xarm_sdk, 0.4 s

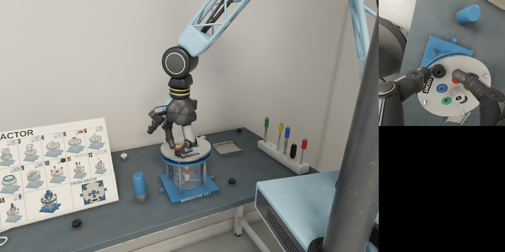R 394 401 197, 12 7 -99, 87 47 14, 37, tips 0 -31 176, 30 124 157, 0 29 178, -30 125 157. Base. Camera -278 473 535, 92 -15 -37, -18 -98 -4
arm.set_servo_cartesian([393.6, 400.8, 197.1, 172.1, -0.3, 118.1])
arm.set_gripper_position(205)
arm.move_thumb(0.0, -31.2, 175.5)
arm.move_index(30.3, 124.1, 157.1)
arm.move_middle(0.0, 28.9, 178.1)
arm.move_ring(-30.3, 124.7, 157.0)
base.move(0.0, 0.0, 0.0)

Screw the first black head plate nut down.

arm.set_servo_cartesian([403.9, 426.5, 197.8, 172.3, -0.3, 118.1])
arm.set_gripper_position(207)
arm.move_thumb(0.0, -31.6, 175.5)
arm.move_index(30.3, 124.0, 157.3)
arm.move_middle(0.0, 28.6, 177.5)
arm.move_ring(-30.3, 123.8, 157.3)
base.move(-0.2, 0.0, 0.0)
